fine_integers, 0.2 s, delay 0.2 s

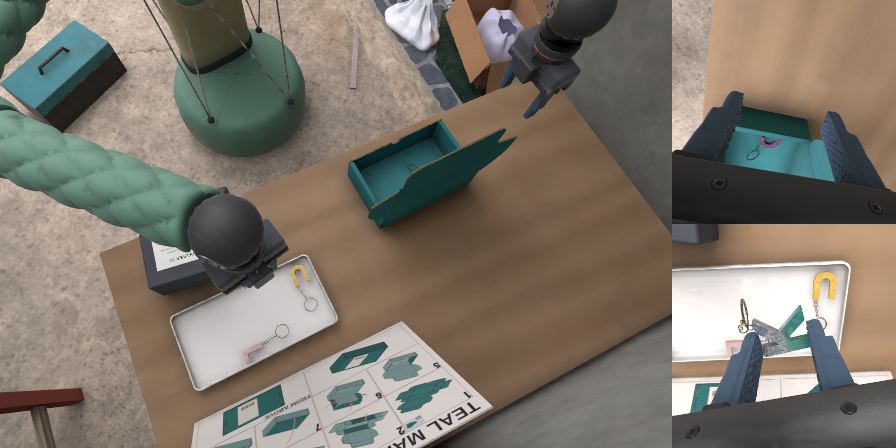R 928 -367 156, 3 3 -100, -3 100 3, 38. L 937 209 177, 0 0 -100, 99 -14 0, 66. Base. Camera 1122 -373 849, -25 21 -94, 59 81 2
92840,-36719,15573,-406,31121,453,3754,93664,20941,17694,23698,20573,55,6583,0,0,0

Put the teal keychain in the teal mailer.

88424,-24162,15860,-974,30840,1038,3402,93653,20980,17717,23701,20577,57,6583,-2,-8,-3
